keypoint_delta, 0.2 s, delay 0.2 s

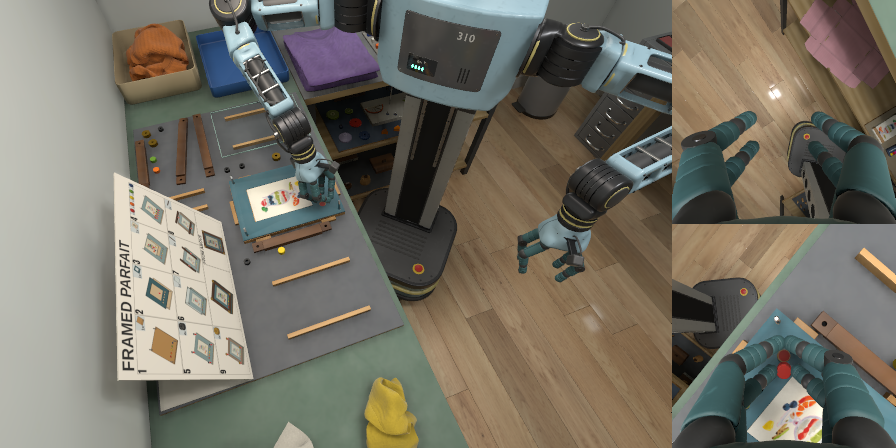R -38 793 600, 29 94 -17, -51 0 -86, 0, tips 19 -6 131, 19 7 131, -19 15 131, -19 -15 131. L 426 707 350, -5 98 -19, -97 0 26, 56, tips 19 36 131, 19 -36 131, -19 -36 131, -19 36 131. Base. Camera 1636, 0 84 54, 100 1 0

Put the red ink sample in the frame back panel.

R511510494t500502499i500497498m500495498r500505498 L500500500496500501504500499t500501500i500500500m500500500r500500499
